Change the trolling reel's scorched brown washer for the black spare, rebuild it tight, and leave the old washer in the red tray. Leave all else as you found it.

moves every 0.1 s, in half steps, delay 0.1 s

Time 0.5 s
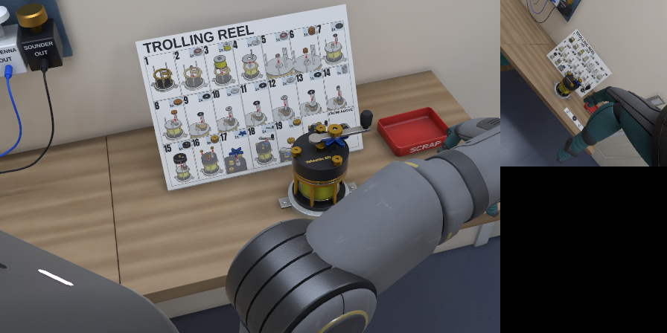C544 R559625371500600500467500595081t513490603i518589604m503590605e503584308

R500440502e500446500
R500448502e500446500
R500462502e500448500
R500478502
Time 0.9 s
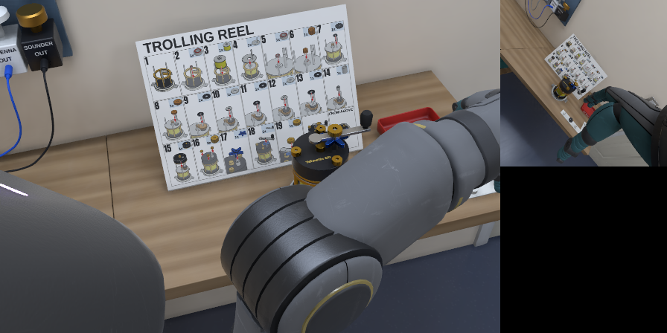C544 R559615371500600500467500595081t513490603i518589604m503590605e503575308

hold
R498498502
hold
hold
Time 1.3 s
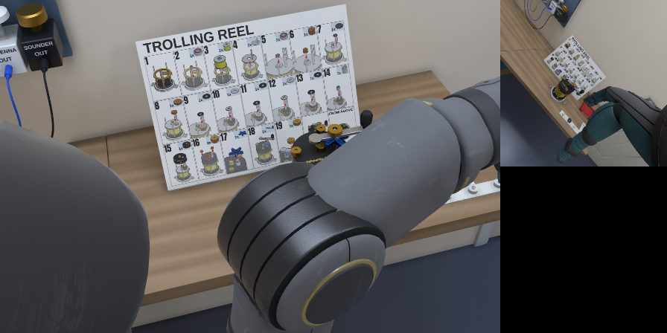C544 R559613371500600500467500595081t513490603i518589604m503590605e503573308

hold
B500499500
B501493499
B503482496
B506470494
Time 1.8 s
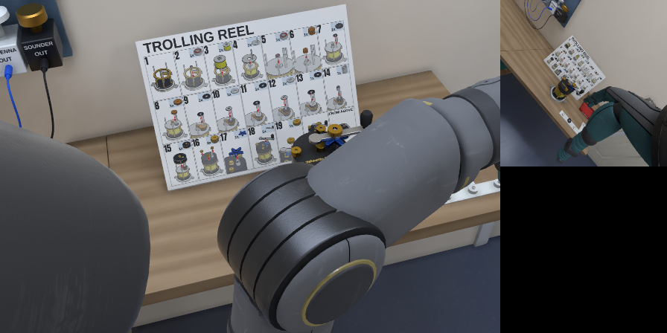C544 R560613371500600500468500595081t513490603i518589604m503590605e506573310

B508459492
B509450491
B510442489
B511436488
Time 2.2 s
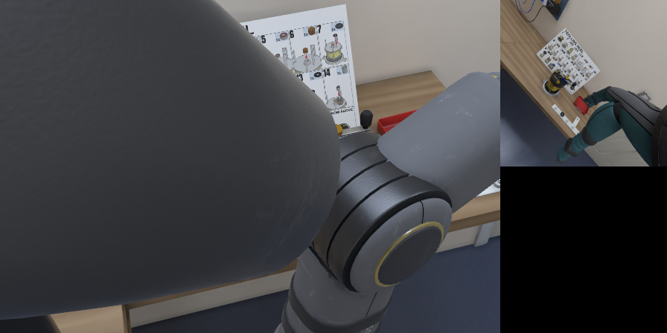C544 R578613379500600500470500595081t513490603i518589604m503590605e524573319

B511433487
B512432487
B512432487
B511435487
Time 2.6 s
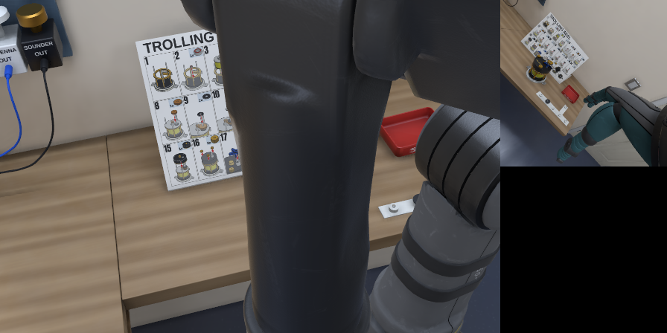C544 R606613389500600500473500596081t513490603i518589604m503590605e550573332

B510440488
B509447490
B508455492
B506466494
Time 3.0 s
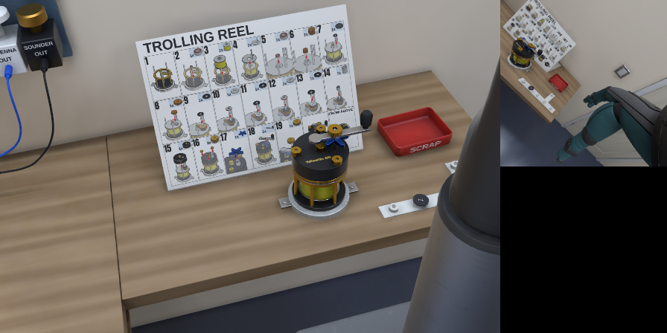C544 R631613398500600500476500597081t513490603i518589604m503590605e571573341

B504477495
B502489498
hold
hold
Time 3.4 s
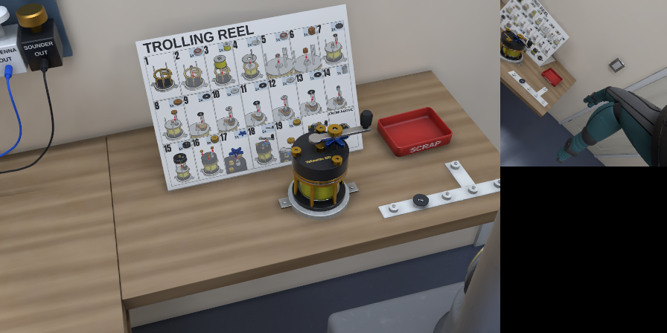C544 R640613400500600500477500597081t513490603i518589604m503590605e577573344

hold
hold
hold
hold
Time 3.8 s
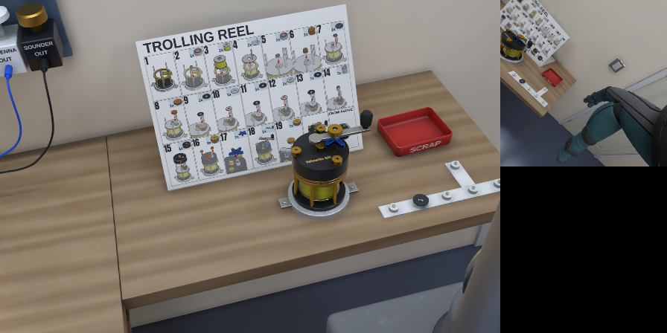C544 R639613400500600500477500597081t513490603i518589604m503590605e577573344

Ri501500500
Ri502500500m501500500
Rm502500500
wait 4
R483506507t500501500i500496501m500498500
R464514514t500507501i500490501m500493500
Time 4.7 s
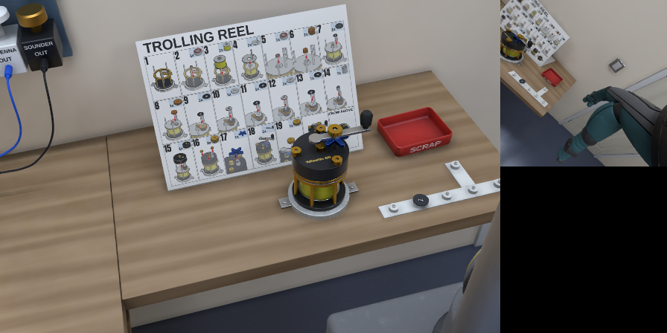C544 R639613400500600500477500597081t513490603i520588605m505589605e577573343

R431528525t500512501i500486501m500488500
R406538534t500515501i500488500m500488500
R389546539t500513500i500489500m500488500
R381550540t500512500i500489500m500488500
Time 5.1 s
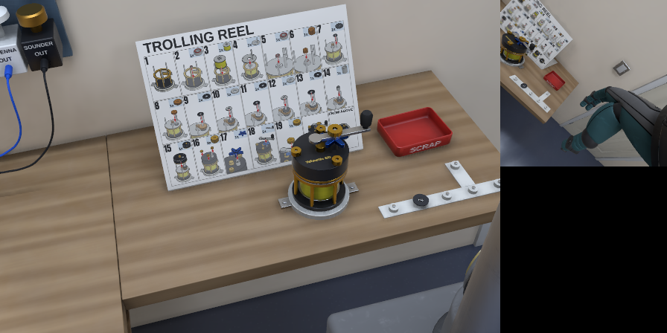C544 R625619405500600500478500597058t513504605i520573605m505576605e568573338

R381550540t500513500i500489500m500488500
R379550542t500513500i500489500m500488500
R379550542t500511500i500488500m500488500
R379550542t500510500i500487500m500488500
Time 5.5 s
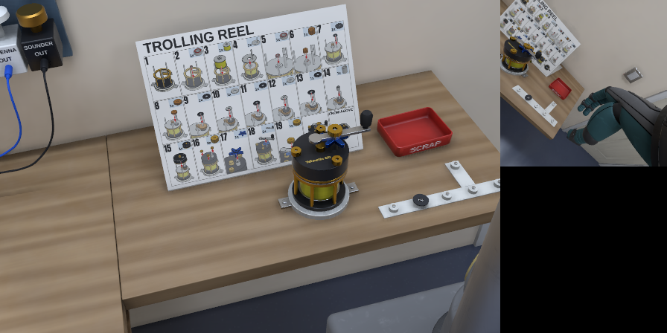C544 R607627411500600500478500597033t513517605i520561606m505563605e561573333

R381550540t500510500i500489500m500488500e466510475
R381550540t500510500m500494500e471510480
R381552540t500504500m500494500e478508487
R379552541t500503500m500498500
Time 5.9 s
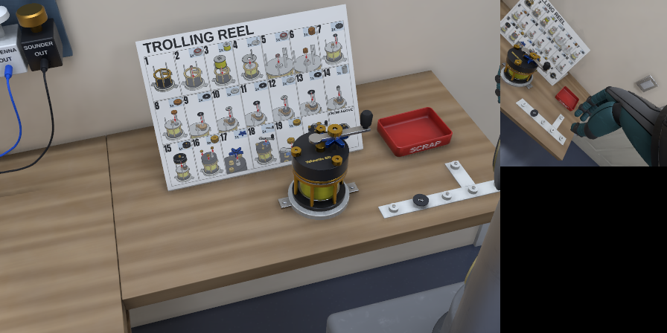C544 R587635418500600500478500597010t513528605i520549606m505551606e555575329

R381550540t501509497i499494498m500494498
R387548539t500502500i500499500m500498500
R406540532m500499500
R429528525
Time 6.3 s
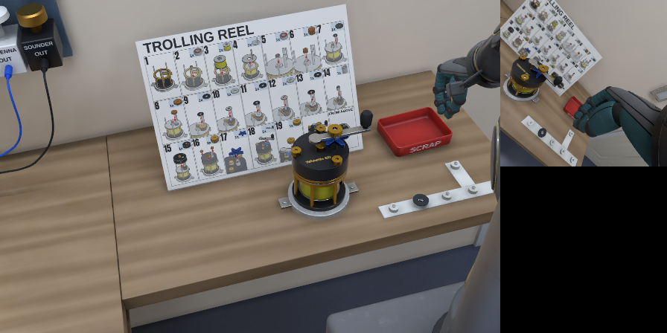C544 R565645425501600500478500597003t513532604i519546605m505547605e554575328

R460516516
hold
hold
hold
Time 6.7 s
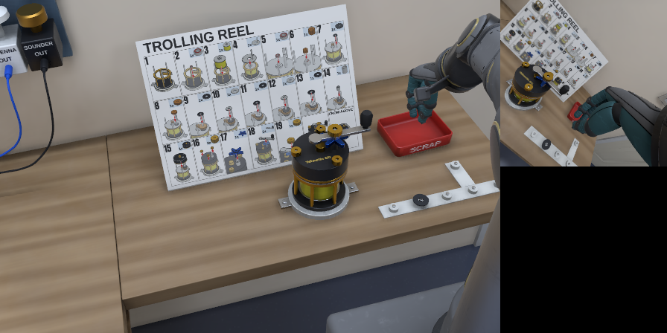C544 R560647427500600500478500597004t513531605i520547606m505548605e554575330

hold
hold
hold
R503500504
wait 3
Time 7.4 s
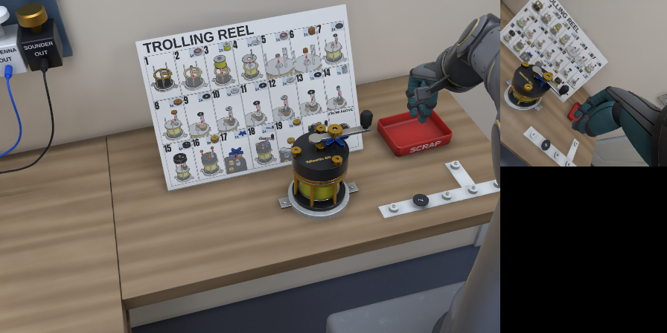C544 R560647427500600500477500597004t513531605i520547606m505548605e554575330

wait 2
R496500501496500503500
R486500500493500505500
R473502498487502510500
R461504496480504515500e517494518
R450504493472506518500e524492525
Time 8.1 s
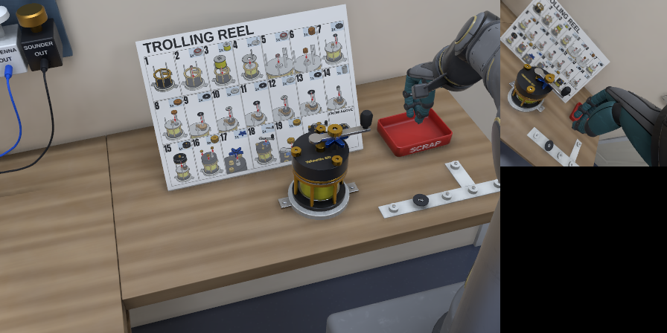C544 R557647427497600496478504597004t513531605i520547606m505548605e555574331

R442504491465508520500e531490532
R437504487460512518500e532492540
R435504484454518515500e535494545
R437504481449522510500e536496553
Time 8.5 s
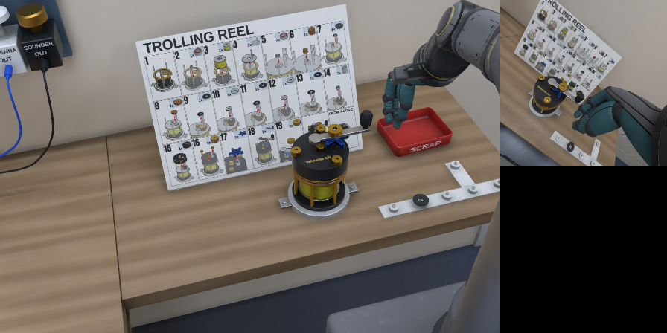C544 R547648424485596476482521596004t513531605i520547606m505548605e561573337

R440504481446528504500e536498561
R445502484445536496500
R452502487448544488500
R459502494452550477500
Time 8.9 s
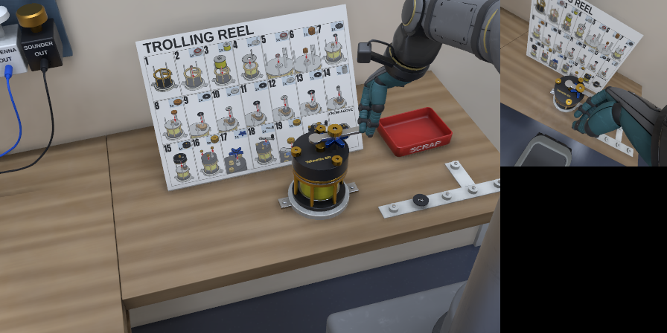C544 R537648420477584451497550587004t513531605i520547606m505548605e567573348

R466502503459556468500
R474502512468562460500
R479504521479566453500
R484506531490570449500e496532581
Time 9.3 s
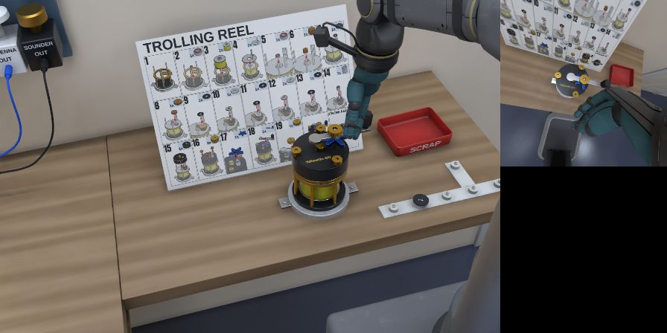C544 R531648420474576440528565570004t513531605i520547606m505548605e570575359

R488506538500572447500e492538580
R490506544510574448500e489540576
R493506546521574448500e482542569
R495506547527572449500e477544562
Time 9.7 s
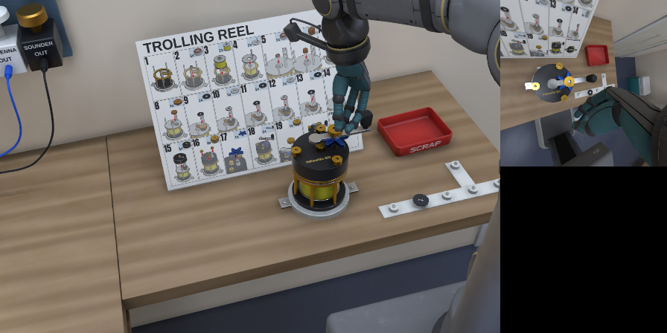C544 R529649427475583451575549544004t513531605i520547606m505548605e568583375

R497504547531568453500e474544556
R498502543534562458500e473542549
R498502539535556462500e474540542
R499502533536550468500e475536534
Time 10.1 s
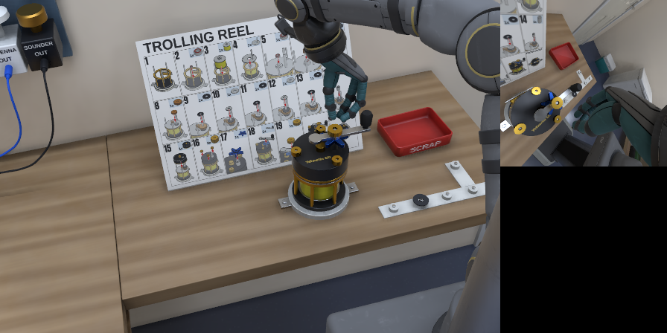C544 R528650435485596475597520516004t513531605i520547606m505548605e563590384

R500500528532544473500e478532528
R501500522527536478500e481526521
R500500516522526483500e484520517
R501500510515518490500e490514512
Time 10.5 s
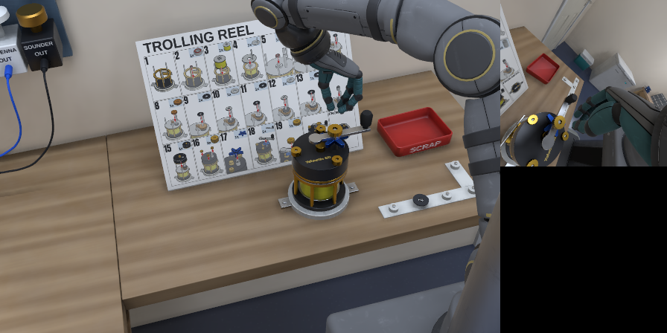C544 R529650440496600495600503493004t513531605i520547606m505548605e560595388

hold
R502498502504504497500
hold
hold
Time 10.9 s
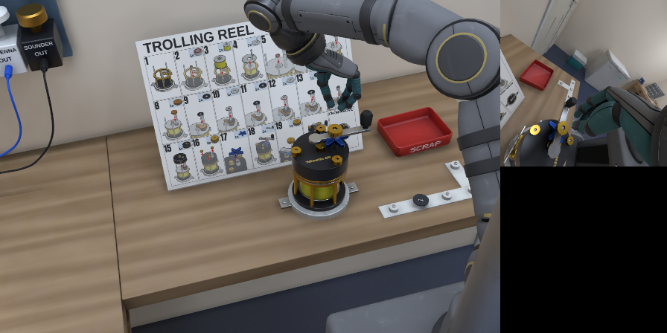C544 R529650441500600500599500487004t513531605i520547606m505548605e559596389

hold
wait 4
R500506498
R500514498
R500520500e493496497
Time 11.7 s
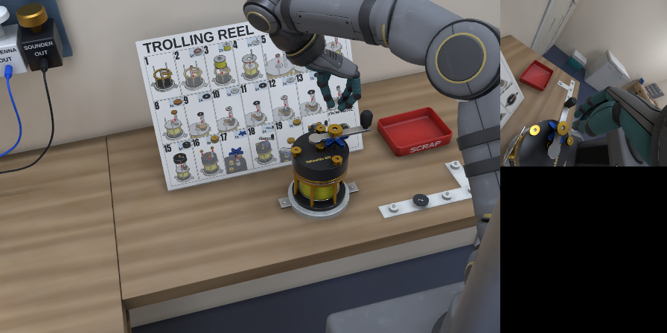C544 R529651441500600500599500487004t513531605i520547606m505548605e559596389

R502520500e493496495
R502514500e493496495
hold
hold
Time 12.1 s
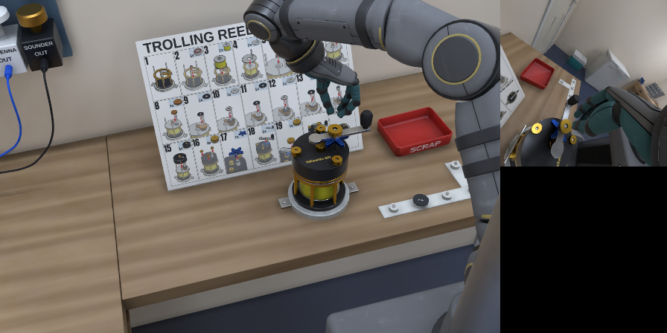C544 R528654441500600500599500487004t513531605i520547606m505548605e558596389

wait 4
R502512500
R502522500
R502532500e494500501
R500532500e492500499
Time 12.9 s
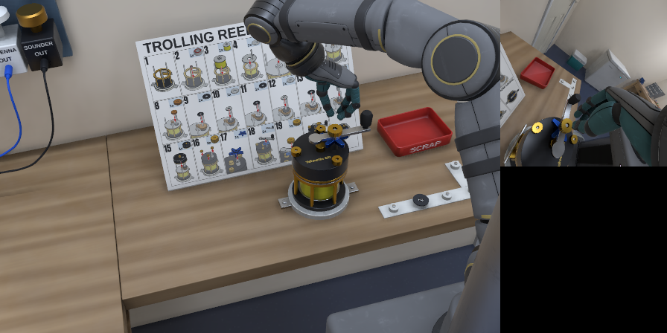C544 R529656441500600500599500487004t513531605i520547606m505548605e558596389

R500522500e491498497
hold
hold
hold
